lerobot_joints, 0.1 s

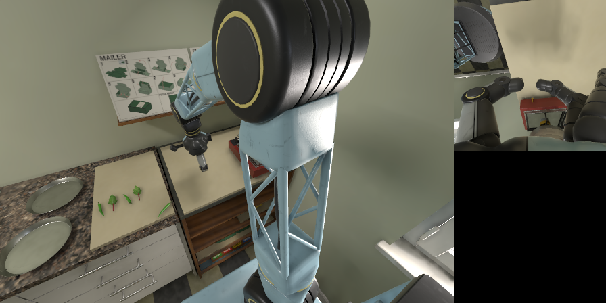R joints -19 8 -16 117 -7 54 15, 583 9 189, 3 -13 -99, 99 -13 5, 21, tips 0 -24 158, 30 125 157, 0 21 160, -30 125 157. Torso joints 471. Camera 17 165 724, 70 -35 -63, -45 -89 0
{"j1.pos": -19.3, "j2.pos": 8.4, "j3.pos": -15.6, "j4.pos": 116.6, "j5.pos": -6.6, "j6.pos": 54.2, "j7.pos": 15.4, "grip.pos": 14, "thumb_x.pos": 0.0, "thumb_y.pos": -23.6, "thumb_z.pos": 157.9, "index_x.pos": 30.3, "index_y.pos": 124.8, "index_z.pos": 156.7, "middle_x.pos": 0.0, "middle_y.pos": 21.1, "middle_z.pos": 160.1, "ring_x.pos": -30.3, "ring_y.pos": 124.7, "ring_z.pos": 156.7, "t1.pos": 471.5}

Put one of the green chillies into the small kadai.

{"j1.pos": -20.3, "j2.pos": 9.8, "j3.pos": -11.2, "j4.pos": 119.8, "j5.pos": -2.9, "j6.pos": 48.5, "j7.pos": 3.9, "grip.pos": 14, "thumb_x.pos": 0.0, "thumb_y.pos": -23.5, "thumb_z.pos": 157.9, "index_x.pos": 30.3, "index_y.pos": 124.8, "index_z.pos": 156.6, "middle_x.pos": 0.0, "middle_y.pos": 21.2, "middle_z.pos": 160.1, "ring_x.pos": -30.3, "ring_y.pos": 124.7, "ring_z.pos": 156.6, "t1.pos": 471.5}
